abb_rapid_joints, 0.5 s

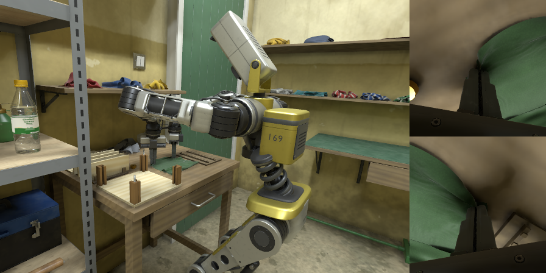R joints 96 15 -111 79 -79 72 20, 492 -49 817, 0 1 -100, 65 -76 -1, 1. L joints 98 22 -113 83 -80 71 19, 492 90 817, 0 -1 -100, -64 -77 0, 2. Torso joints 331. Base. Camera -298 791 1182, 57 -79 -22, -80 -59 6
T_ROB_R: MoveAbsJ [96.4,15.1,-111.4,78.8,-79.3,71.9,20.2], vmax, fine, tool0;
T_ROB_R: g_MoveTo 1.1;
T_ROB_L: MoveAbsJ [97.7,21.7,-112.9,83.5,-80.1,70.8,19.0], vmax, fine, tool0;
T_ROB_L: g_MoveTo 1.8;
Set_torso [331.5];
Set_base [0.0,0.0,0.0];

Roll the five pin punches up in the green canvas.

T_ROB_R: MoveAbsJ [100.2,17.0,-109.8,83.9,-77.8,74.6,22.9], vmax, fine, tool0;
T_ROB_R: g_MoveTo 0.0;
T_ROB_L: MoveAbsJ [101.4,23.2,-111.4,87.9,-78.4,73.9,21.4], vmax, fine, tool0;
T_ROB_L: g_MoveTo 0.0;
